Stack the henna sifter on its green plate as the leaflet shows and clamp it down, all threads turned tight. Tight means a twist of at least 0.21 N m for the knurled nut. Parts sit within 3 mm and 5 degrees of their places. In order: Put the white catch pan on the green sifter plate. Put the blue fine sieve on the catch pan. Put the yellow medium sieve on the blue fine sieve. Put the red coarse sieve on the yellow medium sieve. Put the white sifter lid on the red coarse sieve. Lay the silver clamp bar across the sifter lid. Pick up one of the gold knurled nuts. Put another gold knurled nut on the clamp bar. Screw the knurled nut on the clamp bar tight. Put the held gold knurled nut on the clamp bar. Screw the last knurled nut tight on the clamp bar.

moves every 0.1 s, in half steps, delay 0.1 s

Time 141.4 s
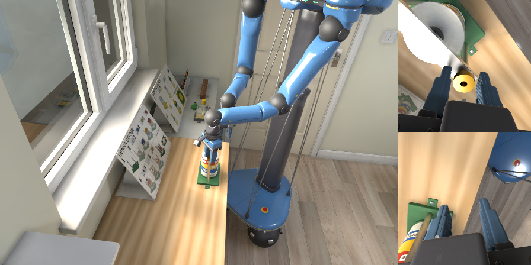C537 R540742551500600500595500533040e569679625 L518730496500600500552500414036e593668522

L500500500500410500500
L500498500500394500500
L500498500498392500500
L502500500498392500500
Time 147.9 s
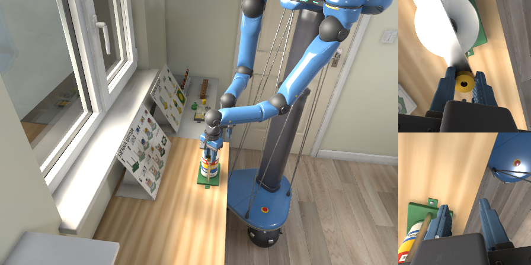C537 R539742550500600500595500533040e569679625 L518731496500600500571500430026e594669522

L502498500500536500500
L500498500500514500500
L500500500
hold
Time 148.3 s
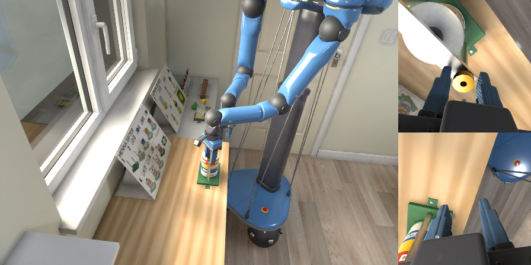C537 R540742551500600500595500533040e569679625 L518730495500600500551500414036e594668522

hold
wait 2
L500500500500458500500
L500500500500416500500
L500498500500400500500
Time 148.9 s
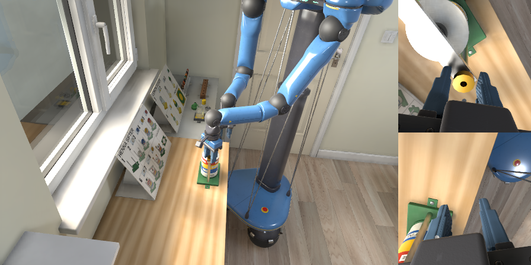C537 R540742551500600500595500533040e569679625 L518731495500600500575500434036e593668522

L500498500500400500500
L500500502500400500500
L500500502500400500500
L500500500500400500500
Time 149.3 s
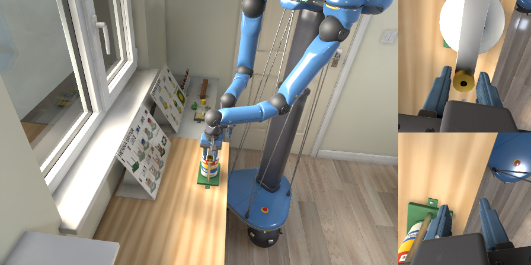C537 R540742551500600500595500533040e569679625 L518731496500600500600500495036e593668522

L500500500500400500500
L500498500500400500500
L500498500500400500500
L502500500500400500500
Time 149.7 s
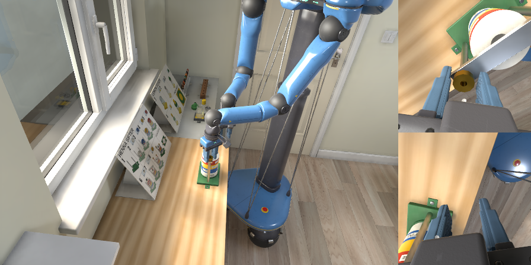C537 R540742551500600500595500533040e569679625 L518730496500600500570500572036e593668522

L502500500500400500500
L500500500500400500500
L500498500500400500500
L500498500500400500500
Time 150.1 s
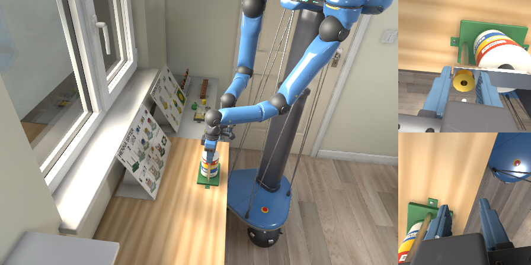C537 R540742551500600500595500533040e569679625 L518730496500600500501500600036e593668522

L500500500500400500500
L500500500500400500500
L500500500500400500500
L500500500500400500500
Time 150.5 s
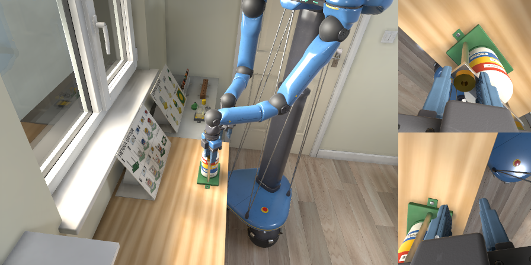C537 R540742551500600500595500533040e569679625 L518731495500600500432500573036e593668522

L500500500500400500500
L500498500500398500500
L500498500500404502483
L500500500500434502500
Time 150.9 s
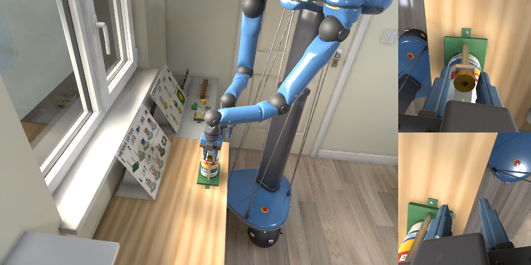C537 R540742551500600500595500533040e569679625 L518730495500600500400500507036e593668522

L502500502500468500500
L500498502500488500500
L500500500
L502500500
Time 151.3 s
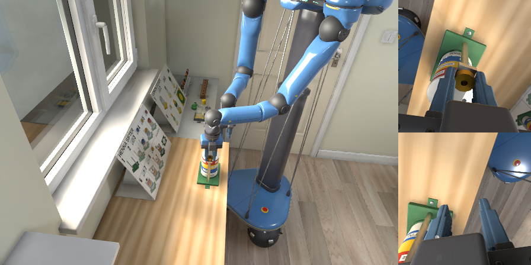C537 R540742551500600500595500533040e569679625 L518730496500600500400500491026e593668522

hold
L502500500500500500492
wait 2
L502500500500544500500
L502500500500586498500
L502500500500600498500
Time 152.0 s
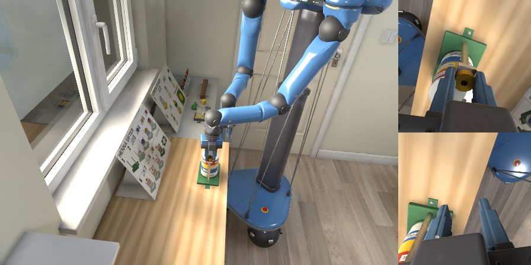C537 R539742551500600500595500533040e569679625 L518730496500600500400500505026e593668522

L502500500500602500500
L502500500500604498500
L502500500500604498500
L502500500500604500500
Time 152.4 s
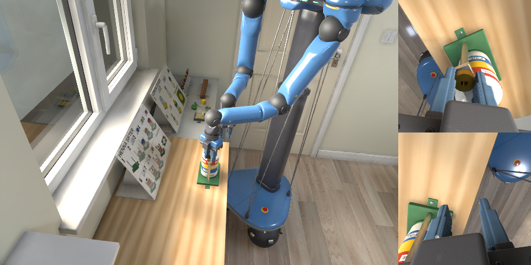C537 R540742551500600500595500533040e569679625 L518730496500600500439500580026e593668522

L502500500500602500500
L502500500500602500500
L502500500500604500500
L502500500500604500500
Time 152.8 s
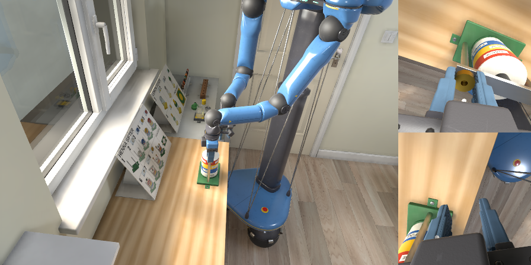C537 R539742551500600500595500533040e569679625 L518730495500600500513500599026e593668522

L502500500500604500500
L502500500500602500500
L500500500500600500500
L500500500500584500500
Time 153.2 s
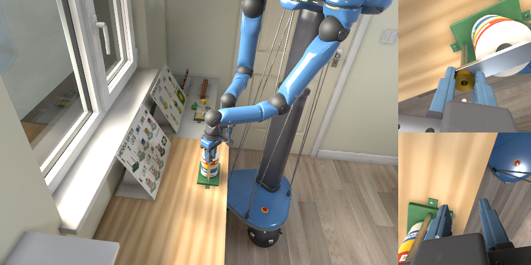C537 R539742551500600500595500533040e569679625 L518731495500600500573500569026e593668522

L502500500500566500500
L500500500500558500500
L500500502500558500500
L500500502500558500500
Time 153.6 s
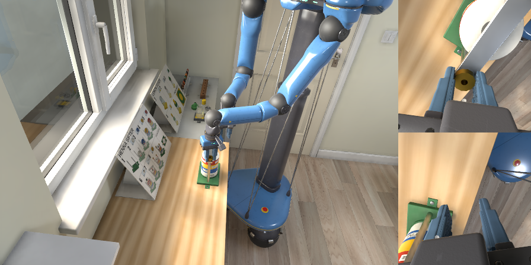C537 R540742550500600500595500533040e569679625 L518731495500600500598500517027e593668522

L502500502500558500500
L502500500500556500500
L500500500500552500500
L500500500500536500500
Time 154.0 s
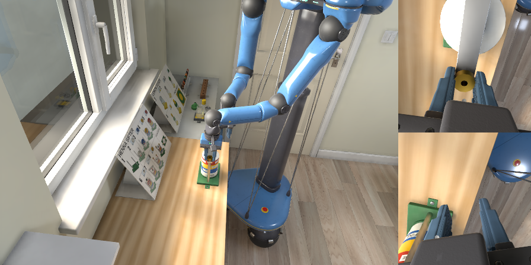C537 R540742551500600500595500533040e569679625 L518731495500600500598500481027e593668522

hold
hold
L502498500500502500513
hold
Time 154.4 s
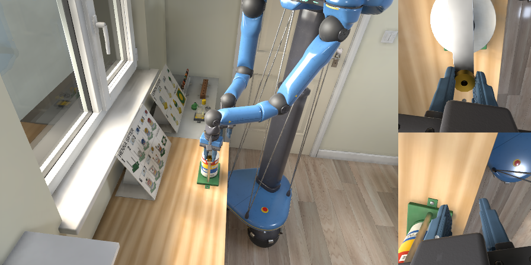C537 R540742551500600500595500533040e569679625 L518731495500600500594500466027e593668522

hold
hold
L500498500
hold
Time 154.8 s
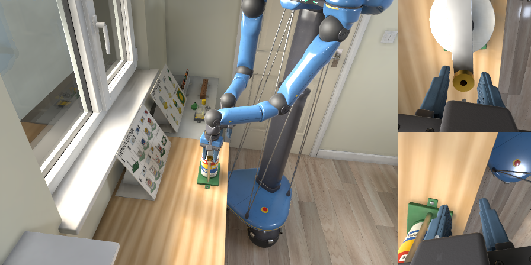C537 R540742551500600500595500533040e569679625 L518730495500600500594500466040e593668522

L498498500
L500492500500500500516
L500472500
L502452500500496500500
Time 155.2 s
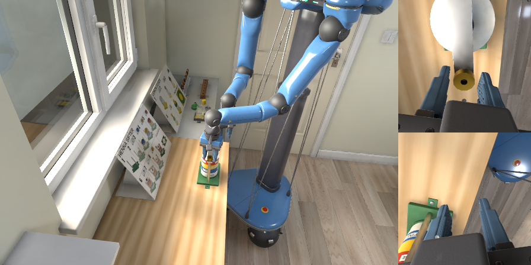C537 R540742550500600500595500533040e569679625 L518730495500600500594500466040e593668522

L499432490500492500500
L499424478500490500500
L497440460500490500500
L498466442500490498500
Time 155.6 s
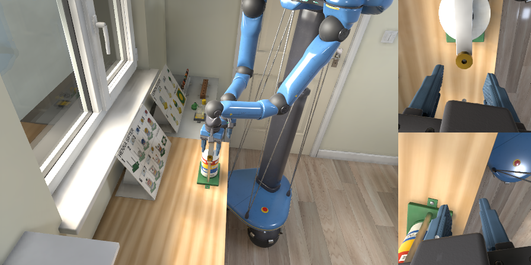C537 R540742551500600500595500533040e569679625 L518716493499600500595501470056e592668521

L495492424500488498500
L495508418500488500500
L497514430500490500500
L499512450500492500500
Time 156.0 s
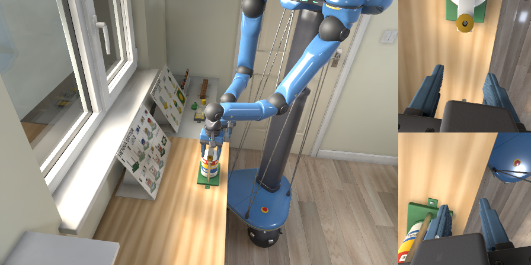C537 R540742551500600500595500533040e569679625 L517713478500600500598500479056e588663513

L498506474
L500500494
hold
hold
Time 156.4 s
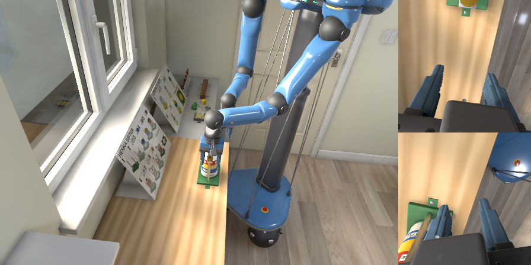C537 R540742550500600500595500533040e569679625 L516715471500600500598500482056e586661509

hold
hold
hold
hold
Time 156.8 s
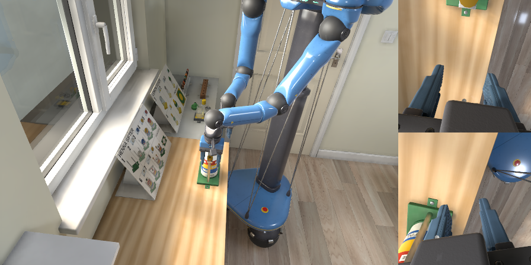C537 R540742550500600500595500533040e569679625 L516715471500600500598500482056e586661510

hold
hold
hold
hold
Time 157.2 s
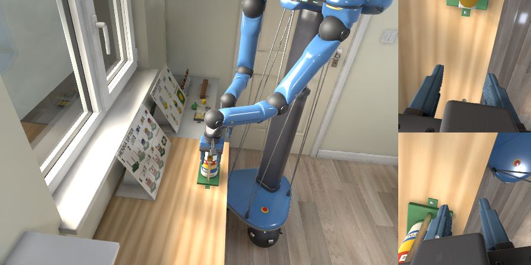C537 R540742551500600500595500533040e569679625 L516715471500600500598500482056e586661510

hold
hold
hold
hold
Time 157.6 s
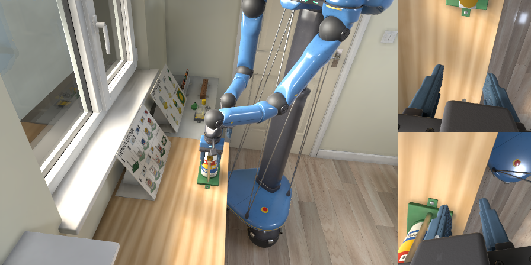C537 R540742550500600500595500533040e569679625 L516715471500600500598500482056e586661510

done
